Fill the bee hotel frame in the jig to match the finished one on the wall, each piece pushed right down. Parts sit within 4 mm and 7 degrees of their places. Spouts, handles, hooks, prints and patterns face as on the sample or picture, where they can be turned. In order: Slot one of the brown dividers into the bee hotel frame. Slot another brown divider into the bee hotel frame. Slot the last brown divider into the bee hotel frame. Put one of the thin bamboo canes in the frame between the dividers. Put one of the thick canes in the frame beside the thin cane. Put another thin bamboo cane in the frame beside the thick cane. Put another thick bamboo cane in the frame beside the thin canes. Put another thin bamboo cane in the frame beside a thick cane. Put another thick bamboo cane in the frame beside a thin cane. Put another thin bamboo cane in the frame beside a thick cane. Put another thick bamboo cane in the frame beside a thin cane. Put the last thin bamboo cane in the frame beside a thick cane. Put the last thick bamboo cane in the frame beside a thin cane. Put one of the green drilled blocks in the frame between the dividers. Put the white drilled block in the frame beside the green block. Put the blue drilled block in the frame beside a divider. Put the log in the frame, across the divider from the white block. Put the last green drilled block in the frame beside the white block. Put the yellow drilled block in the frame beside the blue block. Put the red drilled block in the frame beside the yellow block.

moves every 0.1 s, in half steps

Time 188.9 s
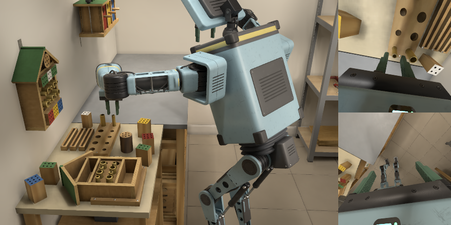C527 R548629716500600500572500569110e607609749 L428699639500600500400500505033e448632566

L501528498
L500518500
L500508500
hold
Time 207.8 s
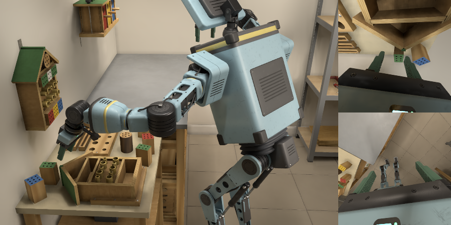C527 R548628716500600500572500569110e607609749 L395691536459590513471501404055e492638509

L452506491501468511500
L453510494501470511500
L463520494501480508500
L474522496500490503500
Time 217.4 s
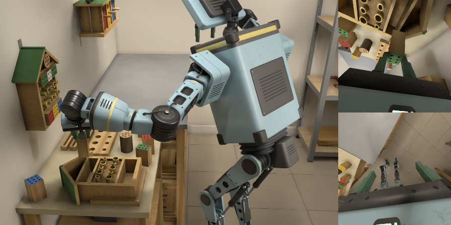C527 R547629716500600500572500569110e607609749 L415673540491586550402500483038e495643508

L533510502501536498500
L527518502500530500500
L518524500500518500500
L508522499500508500500
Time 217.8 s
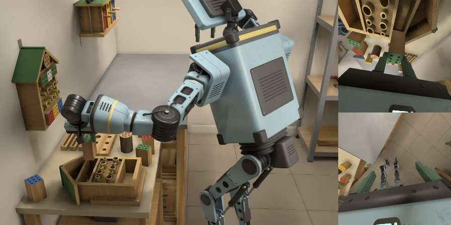C527 R548629716500600500572500569110e607609749 L421677540502586551400500504038e495643508

L503512500
L500504500
hold
hold
L500500500
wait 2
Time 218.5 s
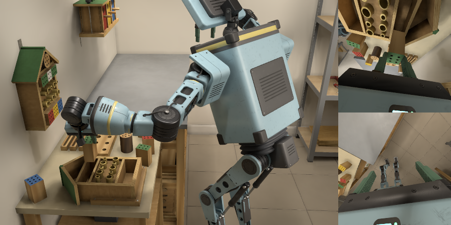C527 R548629716500600500572500569110e607609749 L421679540502586551400500505038e496643508

L500506500e496506502
L500516500501502498500e497510503
L498522499
L498524499498502499500
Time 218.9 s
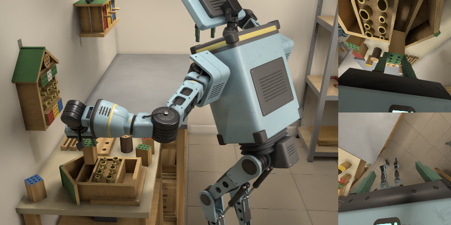C527 R547629716500600500572500569110e607609749 L421682540504586551400501506038e495644508

L500522500
L500516500
hold
hold
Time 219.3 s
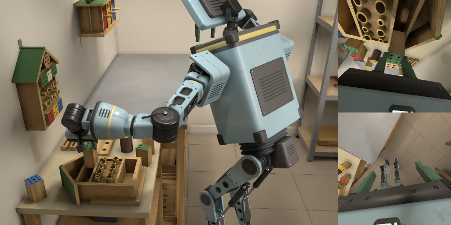C527 R548629716500600500572500569110e607609749 L421685540504586551400501506038e495644508

L500500500
hold
L500502500
L500508500
L500520500
L501538498
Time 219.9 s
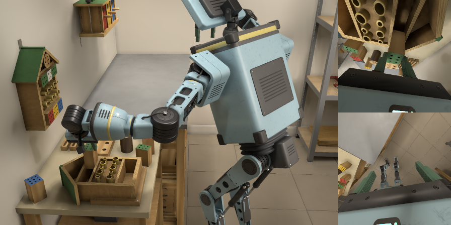C527 R548629716500600500572500569110e607609749 L421687540504586550400501506038e495644508

L501554498e503518503
L501556498
L500550500
L500538500
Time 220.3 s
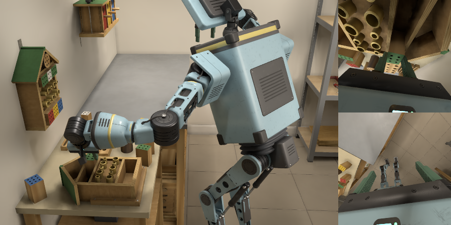C527 R547629716500600500572500569110e607609749 L421699540504586551400501506038e496647509

L500522500
L500510500
hold
hold
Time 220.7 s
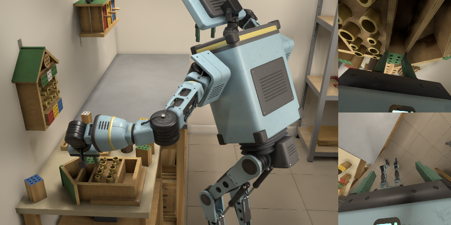C527 R548629716500600500572500569110e607609749 L421701540504586551400501506038e495648509

hold
L502502501
L502502501498500499510
L502502501500500500506
hold
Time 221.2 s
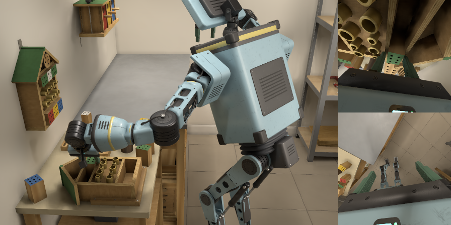C527 R548629716500600500572500569110e607609749 L421702540504586551400501506045e495648509

L500498500
L500496500
L500486500
L499474504
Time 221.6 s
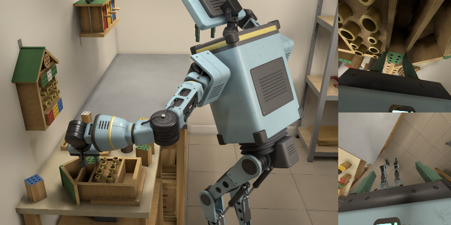C527 R548629716500600500572500569110e607609749 L421700540504586551400501506044e496647509

L499460523497502500500e494492500
L497452547493502499500e489492504
L494464574489504501500
L493484591486504501511
